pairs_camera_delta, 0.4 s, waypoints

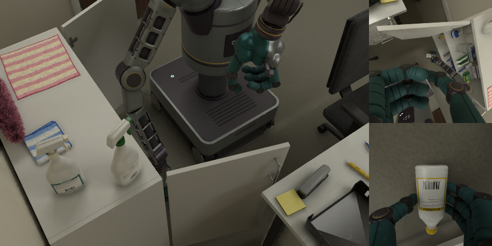R -134 358 2196, -1 59 81, 5 81 -59, 72, tips 0 -48 232, 37 52 235, 0 52 235, -37 52 235. L 182 -123 1343, -26 62 74, -95 -5 -30, 0, tips 0 0 232, 37 -17 173, 0 -17 173, -37 -17 173. Camera 2057, -1 -58 -82

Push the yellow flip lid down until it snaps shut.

R: position x=+61 y=-41 z=-117 rotation rx=+1.4 ry=-15.2 rz=+18.3 grip=-15 thumb thumb_x=+0 thumb_y=+19 thumb_z=-5 index index_x=+0 index_y=-11 index_z=-2 middle middle_x=+0 middle_y=-11 middle_z=-2 ring ring_x=+0 ring_y=-10 ring_z=-2 | L: position x=+0 y=+0 z=+0 thumb thumb_x=+0 thumb_y=+0 thumb_z=+0 index index_x=+0 index_y=+0 index_z=+0 middle middle_x=+0 middle_y=+0 middle_z=+0 ring ring_x=+0 ring_y=+0 ring_z=+0
